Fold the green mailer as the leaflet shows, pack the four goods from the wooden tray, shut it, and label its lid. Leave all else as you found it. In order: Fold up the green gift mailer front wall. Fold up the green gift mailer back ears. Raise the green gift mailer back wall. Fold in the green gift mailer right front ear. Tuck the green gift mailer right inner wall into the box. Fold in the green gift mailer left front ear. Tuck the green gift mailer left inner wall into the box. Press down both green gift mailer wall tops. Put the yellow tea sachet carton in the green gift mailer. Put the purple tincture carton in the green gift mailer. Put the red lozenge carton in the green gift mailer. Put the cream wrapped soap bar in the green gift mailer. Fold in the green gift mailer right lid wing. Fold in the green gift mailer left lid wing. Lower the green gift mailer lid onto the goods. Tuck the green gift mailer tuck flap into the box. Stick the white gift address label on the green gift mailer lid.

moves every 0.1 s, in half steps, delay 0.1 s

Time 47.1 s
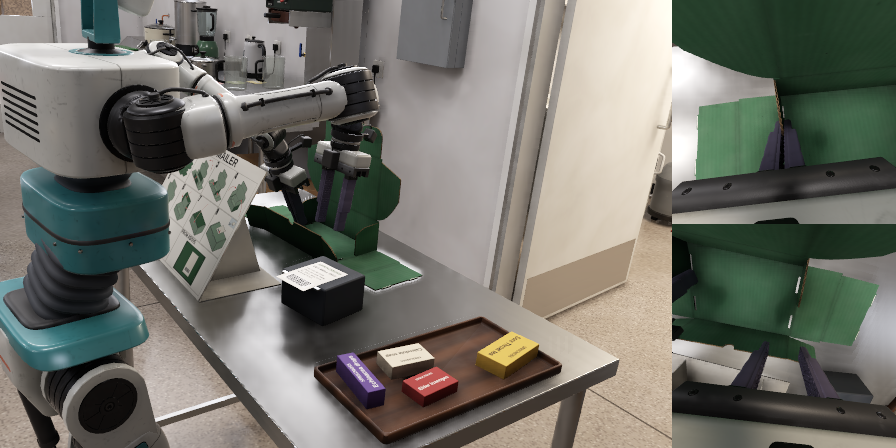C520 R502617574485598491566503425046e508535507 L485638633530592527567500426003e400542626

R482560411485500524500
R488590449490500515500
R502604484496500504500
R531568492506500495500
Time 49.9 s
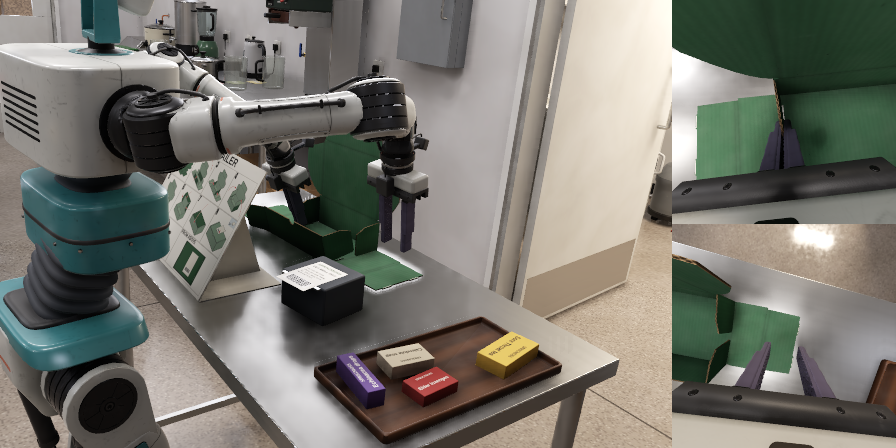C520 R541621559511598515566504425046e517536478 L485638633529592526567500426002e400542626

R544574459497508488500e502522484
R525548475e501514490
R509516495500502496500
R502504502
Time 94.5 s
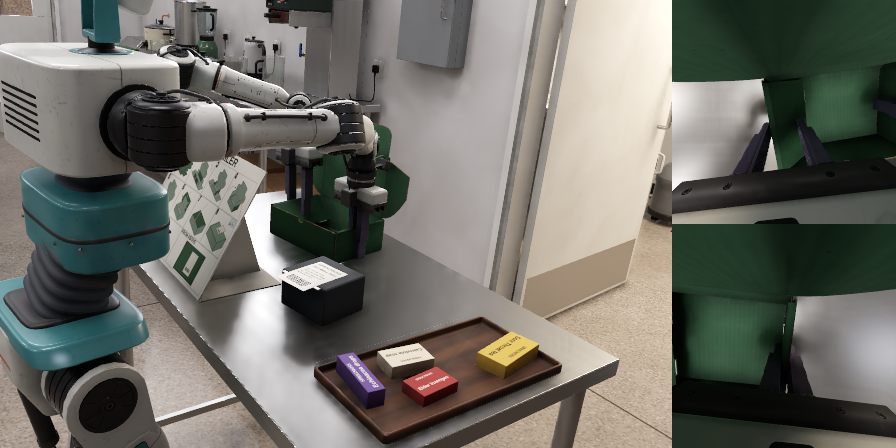C520 R520639588503600504566501425010e504550516 L483629627503600497569495428046e410543619

L500548504
L502532504
hold
hold
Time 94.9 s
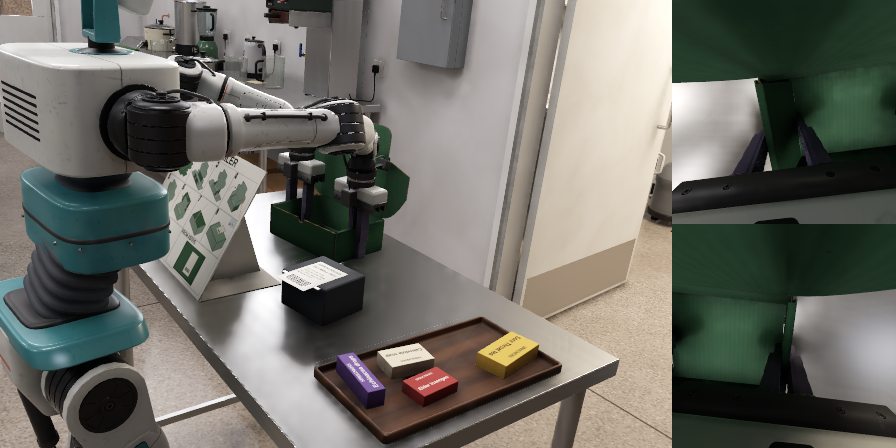C520 R520639588503600504566501425010e504550516 L483637627499600500569500428046e413548616

hold
L499504506500500500460
L495504511500500500460
L491504513500500500460
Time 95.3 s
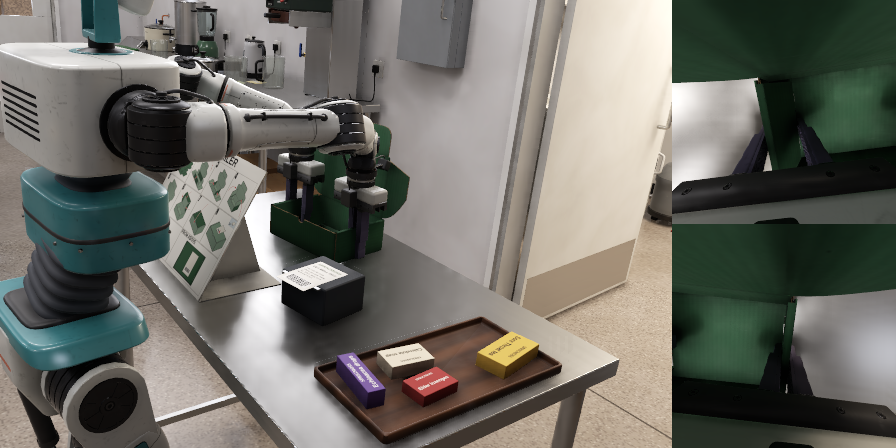C520 R520639588503600504566501425010e504550516 L483637627500600500569500427046e413548617

L492502515
L493498513
L492500515502500504471
L499502506502500504500
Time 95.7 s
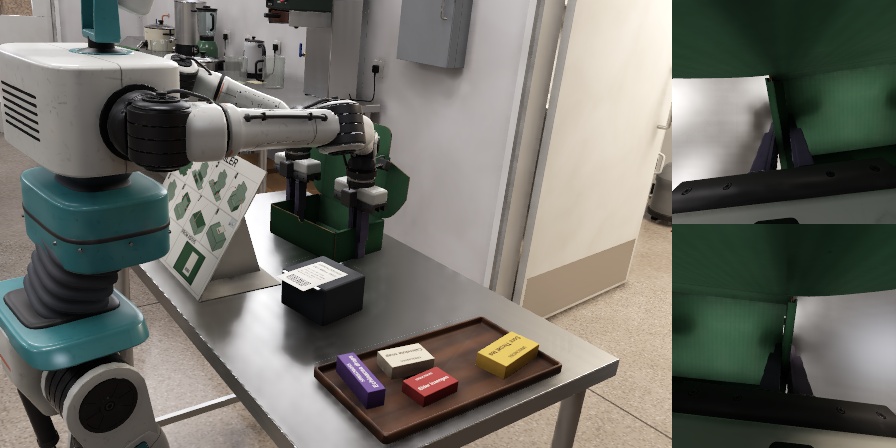C520 R520639588503600504566501425010e504550516 L481637629501600499569499427018e410547619

L502500500
L502500500
L502504500
L502516500
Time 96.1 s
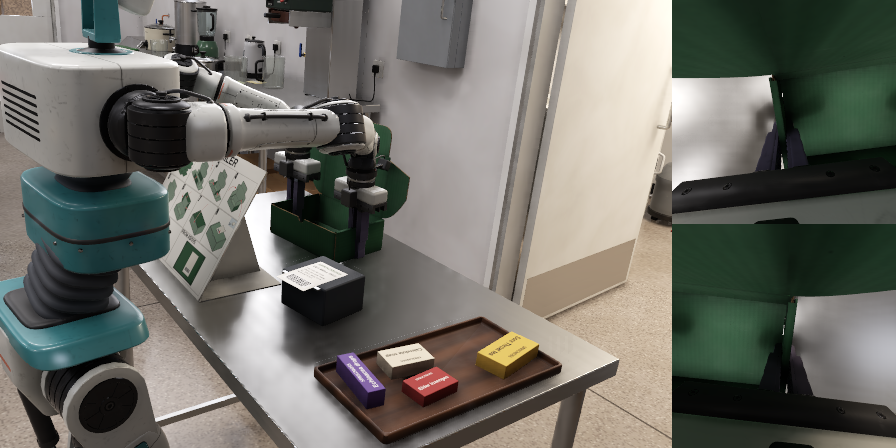C520 R520639588502600504566502425010e504550516 L481637630500600501569501427009e410547619

L502530500
L502542500
L502556500
R502528496 L502556500
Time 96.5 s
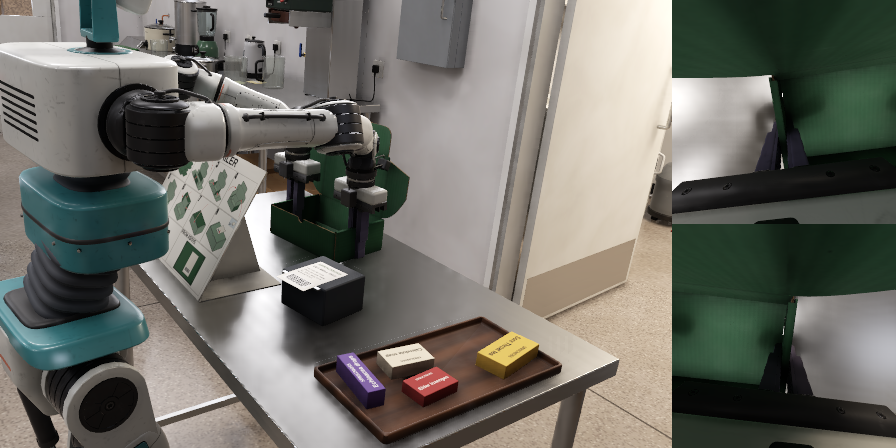C520 R520639588503600504566501425010e504550516 L481637630500600501569501427009e411548618

L502548498
hold
hold
R504524498502502496540 L500534498498500502540
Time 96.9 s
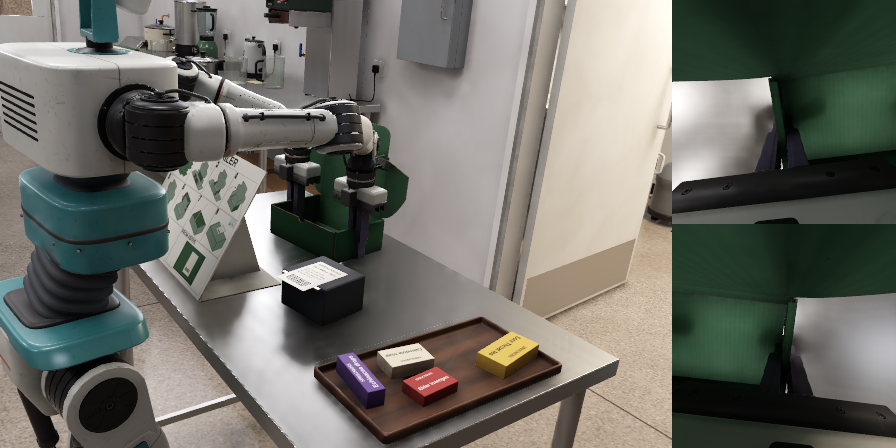C520 R520639588503600504566501425010e504550516 L481639631501600501569501427009e411549618

R504518500503502494540 L502526500498500502540
R504514502505500493540 L502516502500500502540
R504510502507500493540 L502508502500500502540
R504508502505500493540 L502506502500500502540
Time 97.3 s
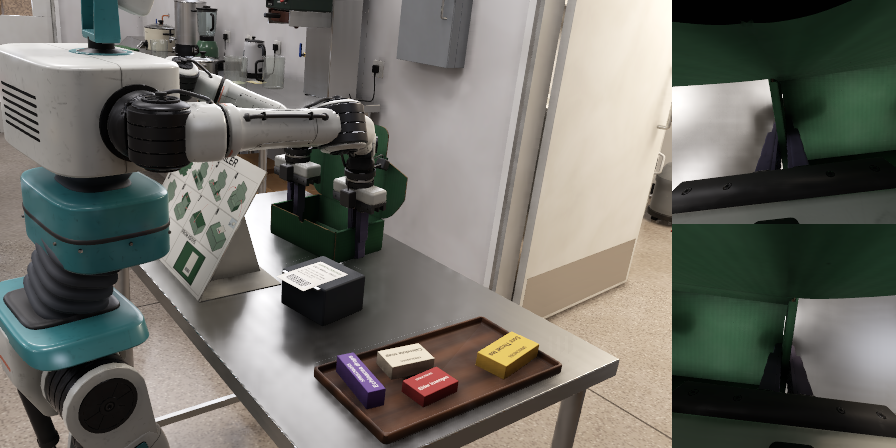C520 R520639588505600505566501425014e505549515 L481639631500600502569501427013e411548618

R501508506504500498540 L504506498500500500537
R497506506502500498521 L504504498
R498498504 L502494500
R498462500 L502460500
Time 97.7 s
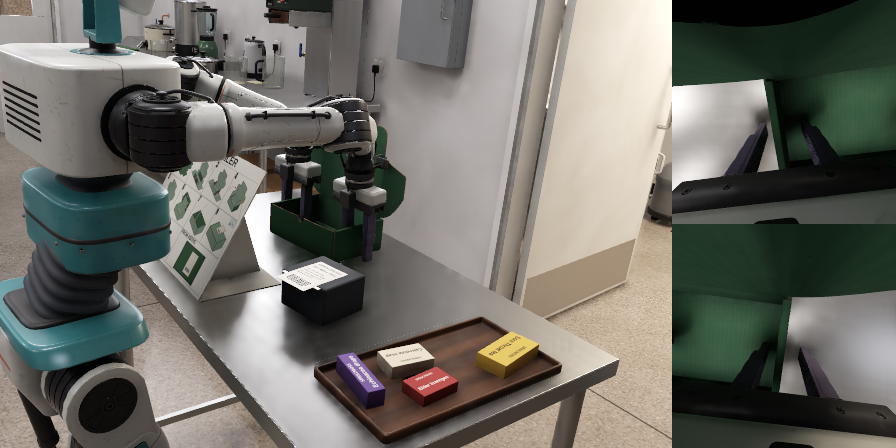C520 R521639588506600507566501425064e506548513 L481639631500600501569501427063e411548619

R498420498 L500420502e493448505
R498400496502502500500 L498402500e492440503
R501410490500500502500 L494410503
R525450473494496503500 L477450525498500502500
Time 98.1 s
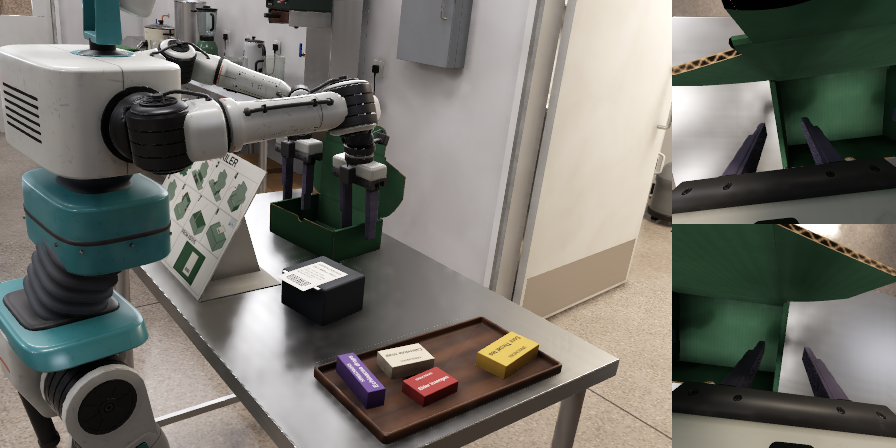C520 R520625588507599508566501425067e507540510 L481624631500600502569501427062e409539619

R546490459491494505500 L459490545496500502500
R535506470493496505500 L470504536
R515504488 L489504511
hold
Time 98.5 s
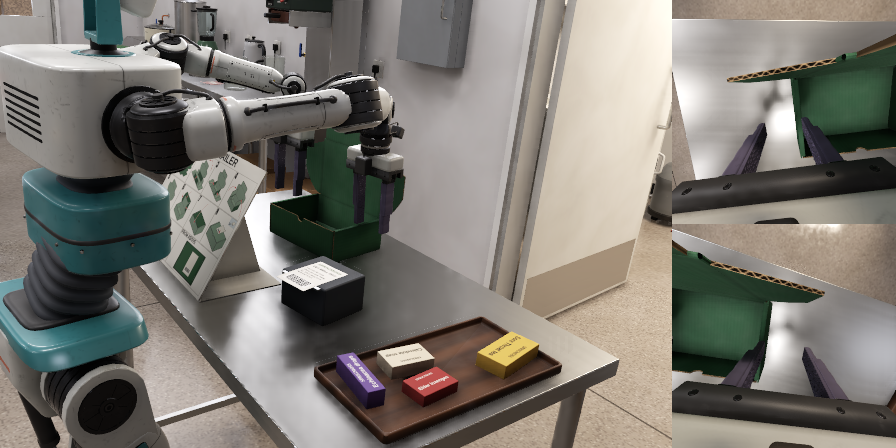C520 R527618582504600504568500427067e509538507 L475618638500600500569500427062e403536623

hold
hold
hold
R498500498
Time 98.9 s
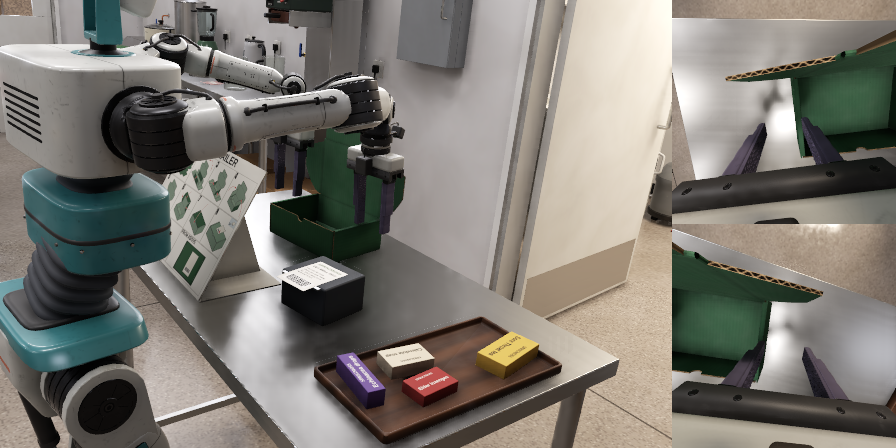C520 R527618581504600503568500427067e509538507 L475618638500600500569500427062e403536623

L502502500
R500500498
hold
hold
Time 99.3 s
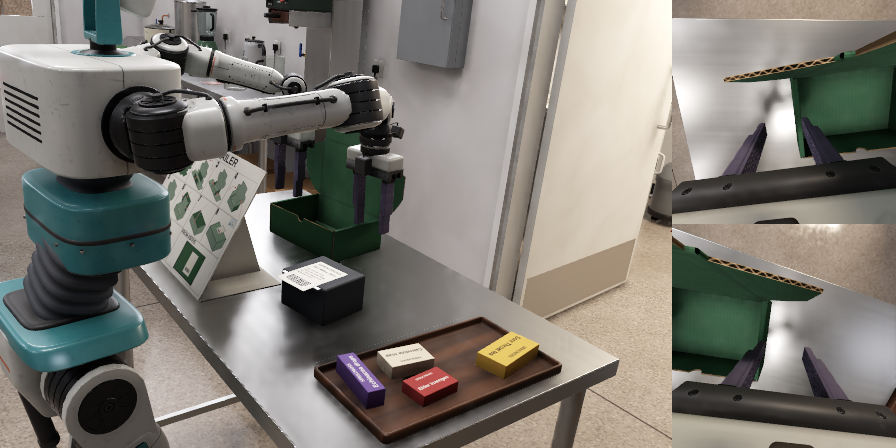C520 R526618581504600503568500427067e509538506 L475618637499600500569501427062e404536623

hold
R501496510496500504500 L499496508500502500500
R498494516493502509500 L498494516500504498500
R495496513 L498496514
R498502504 L498500504
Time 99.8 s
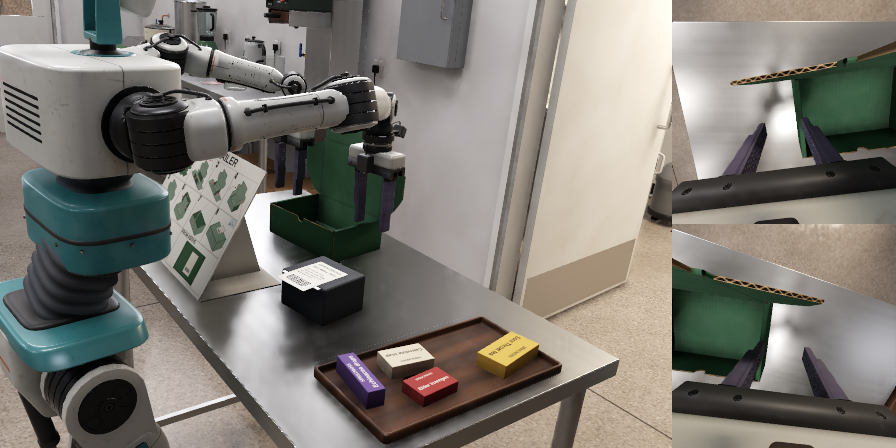C520 R526617583501600501568500427067e507539510 L475617639500600500568500426062e403536623

R500510500 L500508498
R500518500 L500518498
R500526500 L500528500
R500532500 L500532500
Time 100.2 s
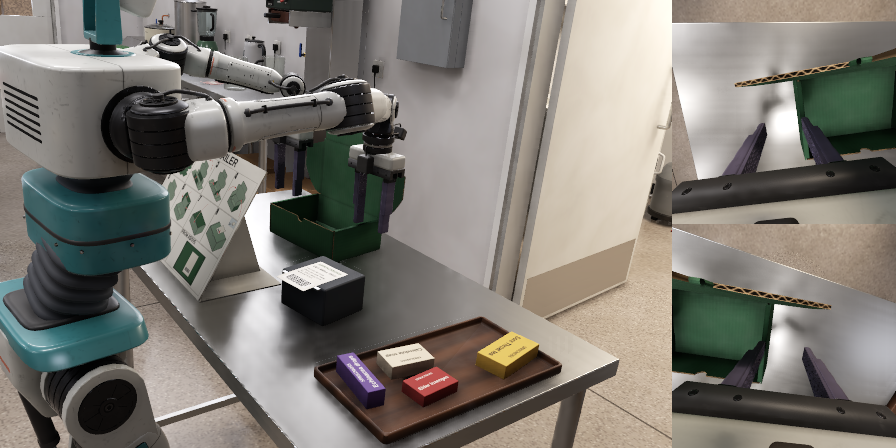C520 R526619583500600500568500426067e506540512 L475619640500600500567500426062e403537624

R502536500 L500538502
R502548498 L498548502
R502548498 L498550502
R502548498
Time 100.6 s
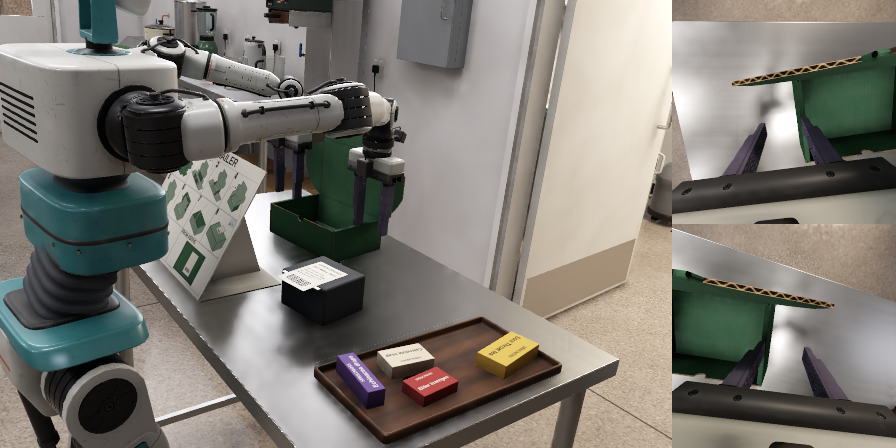C520 R526621584500600503568503426066e507542511 L475620639503600499567497426062e403539624

R502548498
hold
R502546498 L498546502
R502536498492500497500e493500509 L498536502503500508500
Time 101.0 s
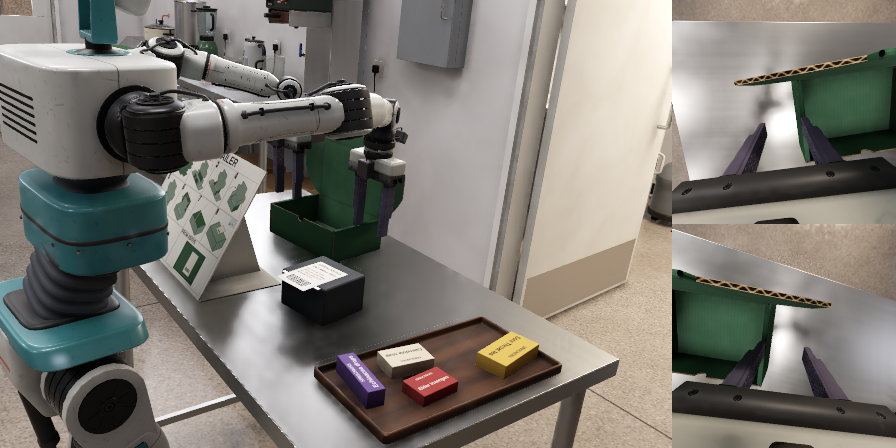C520 R526621584498600504568504426066e507542511 L475621639504600498567496426062e402539624

R500524500496500498500 L498524502503500506500
R500512500498500498500 L500512502502500502500
R502496496498502498500 L496494502502500500500
R512476479498518500500 L481460512500500500500e475466509
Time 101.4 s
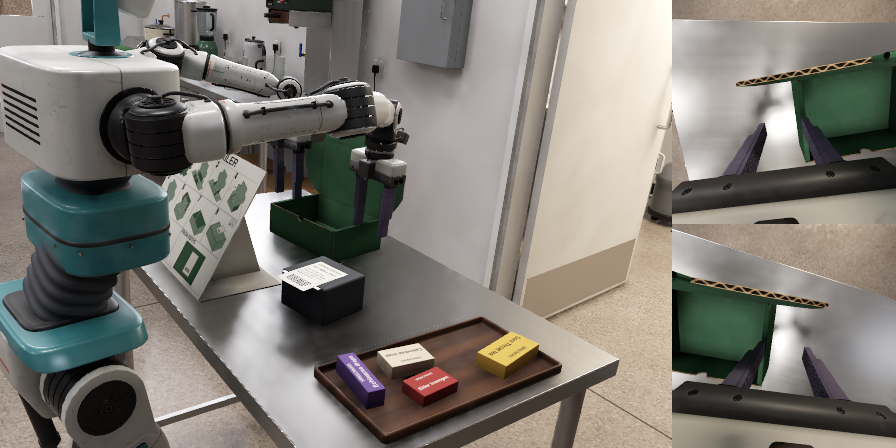C520 R526621584497600505568506427067e508541509 L475621639504600497567495426062e401539625

R523460455500536502500 L462428522498500498500
R531470436500548504500 L443420533496500496500
R536492427499554508500 L432432540493500495500
R538502427499558510500 L429438544491500495500
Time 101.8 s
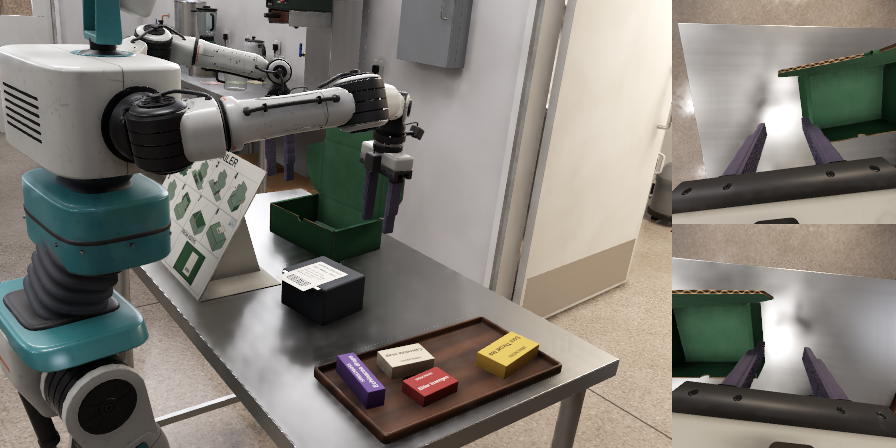C520 R530615575496600506548507413067e512536500 L468608644506600495567492426062e391531629

R538502427501558510500 L432444540492498497500
R538500427501558508500 L458464523
R540500427501558508500 L487490506498500500500
R540502427501558510500 L500502500
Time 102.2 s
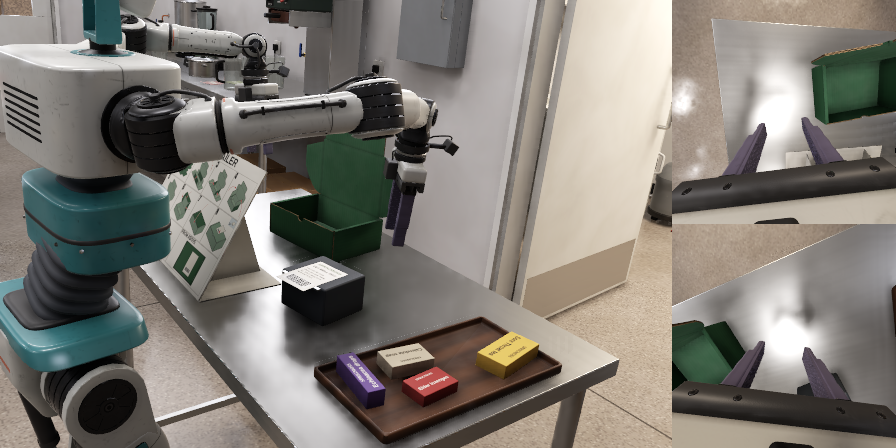C520 R538615559493599509505510401067e516536484 L454597652510599490568486428062e377528633

R540502427501558510500
R538500427499558508500
R538500427499558508500e497496440
R540502427501558508500e495496440
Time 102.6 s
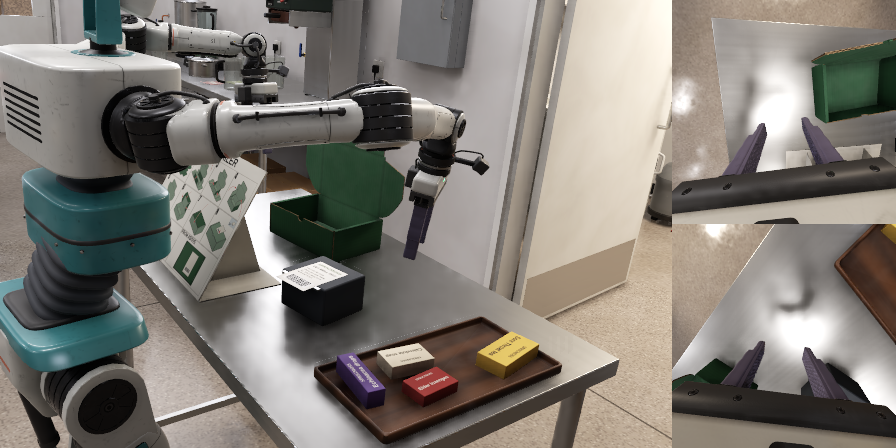C520 R547615543491599514461509408067e517536468 L454597652509599490567486427062e377528633

R540500427501558510500
R538500427501558510500
R540502427501558508500
R540502429501556508500
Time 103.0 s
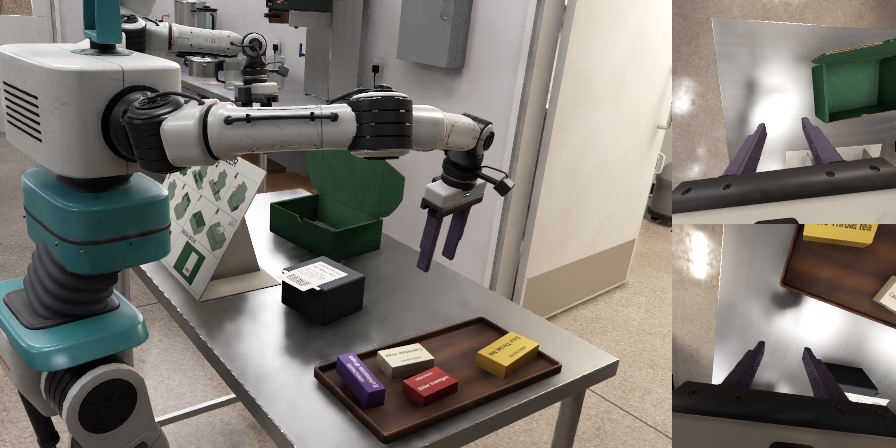C520 R555615528491598518428507431067e516536455 L454597652509599490567486427062e377528633

R539502431503556506500
R537502437502558504500
R536502442504558504500
R534502446506558501500
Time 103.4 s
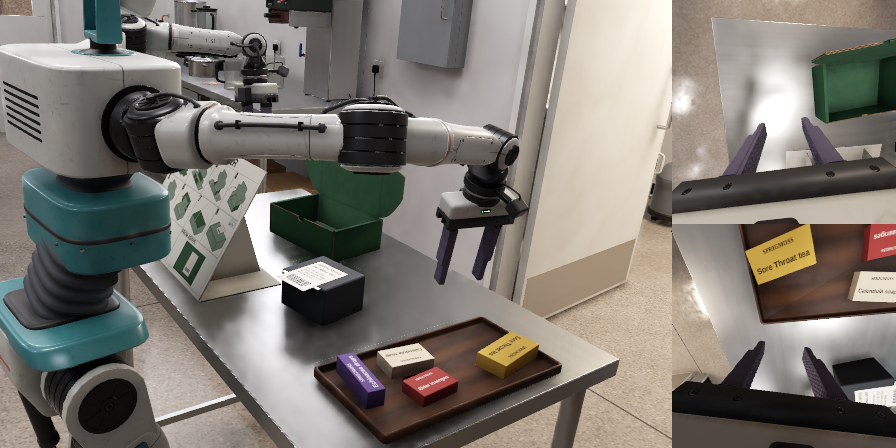C520 R564615511496597524404503474067e513538444 L454597652509599490567486427062e377528633

R532504448508558499500
R532504448508558499500
R534504448508558499500
R534504448506558499500
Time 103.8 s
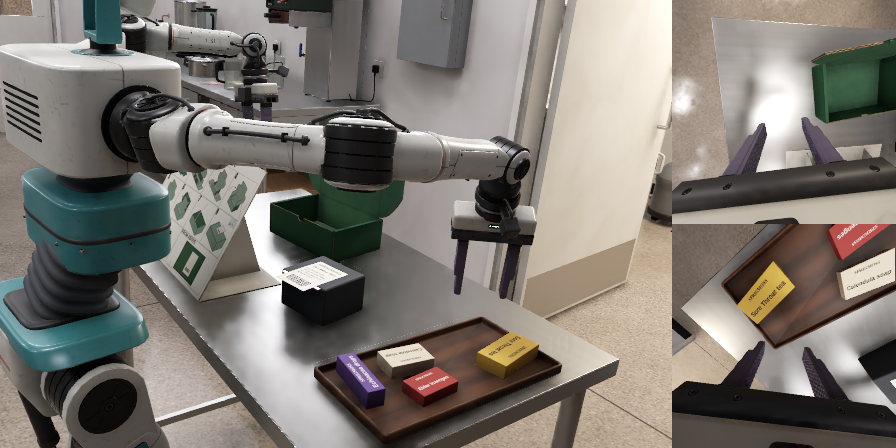C520 R571616499507596528402502518067e508541433 L454597652509599490567486427062e377528633

R534504446506558499500
R534504446508558497500
R530504448508554497500
R518502468504534500500
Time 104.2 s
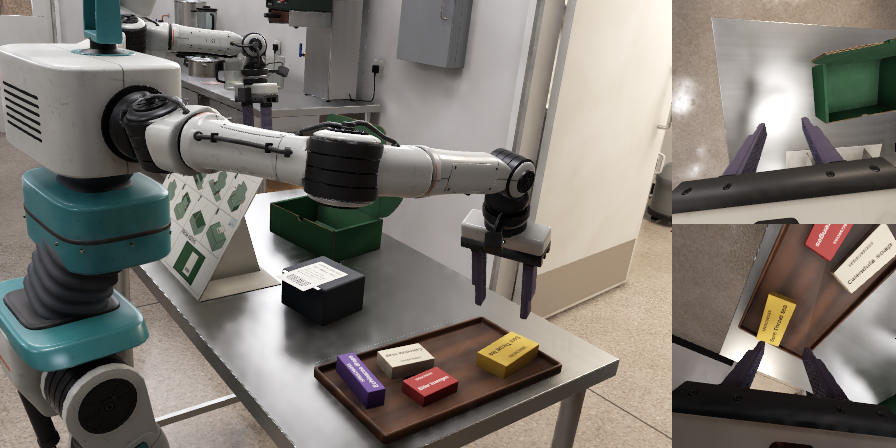C520 R579617487521594527419501559067e504544426 L454597652509599490567486427062e377528633

hold
hold
hold
R500502500500500500500
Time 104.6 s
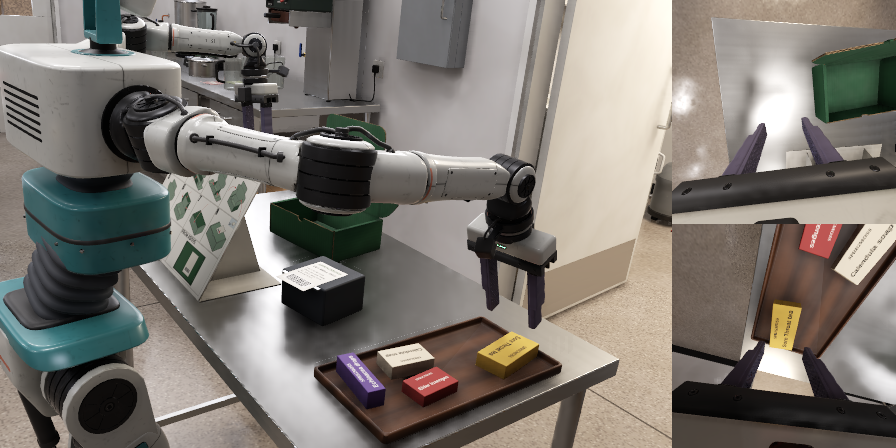C520 R581617483525593526429500571067e502545424 L454597652509599490567486427062e377528633

hold
R502520500
R504552498
R506570497
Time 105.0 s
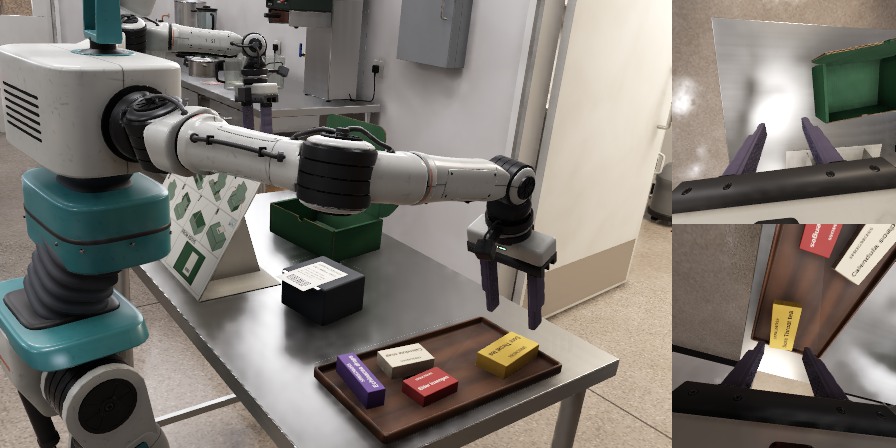C520 R581619483525593526429500571067e503545424 L454597652509599490567486427062e377528633

R504568498
R500554500
R500534500
R500518500
